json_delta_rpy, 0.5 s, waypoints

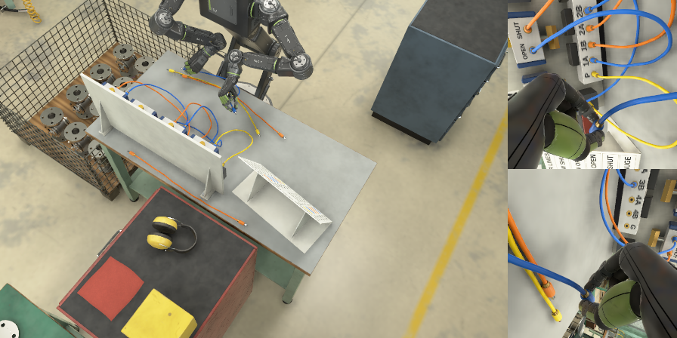R 301 -81 879, 15 -76 -64, 96 27 -11, 3, tips 15 34 124, 17 58 126, 7 45 63, -10 43 56, -22 42 51. L 425 281 966, 31 69 -66, -86 49 11, 2, tips 14 -35 124, 16 -59 125, 7 -45 63, -10 -43 56, -22 -42 51. Base. Camera 1389 955 2550, -42 -24 -88, -54 84 3

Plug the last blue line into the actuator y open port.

{"right": {"position": {"x": 84.5, "y": 41.9, "z": 17.7}, "rotation": {"roll": 0.5, "pitch": 3.5, "yaw": 20.9}, "grip": 0.00, "thumb": {"thumb_x": 6.3, "thumb_y": 20.4, "thumb_z": -7.2}, "index": {"index_x": 3.4, "index_y": -22.8, "index_z": -10.0}, "middle": {"middle_x": -0.1, "middle_y": -0.3, "middle_z": 0.0}, "ring": {"ring_x": -0.1, "ring_y": 0.3, "ring_z": -0.2}, "little": {"little_x": 0.6, "little_y": -0.8, "little_z": 0.3}}, "left": {"position": {"x": 54.8, "y": -69.0, "z": 50.6}, "rotation": {"roll": 0.6, "pitch": 3.5, "yaw": -18.0}, "grip": 0.00, "thumb": {"thumb_x": 2.9, "thumb_y": -18.5, "thumb_z": -6.6}, "index": {"index_x": 3.0, "index_y": 17.1, "index_z": -6.9}, "middle": {"middle_x": -0.1, "middle_y": 0.2, "middle_z": 0.8}, "ring": {"ring_x": -0.2, "ring_y": -0.3, "ring_z": -0.1}, "little": {"little_x": 0.5, "little_y": 0.2, "little_z": 0.4}}}
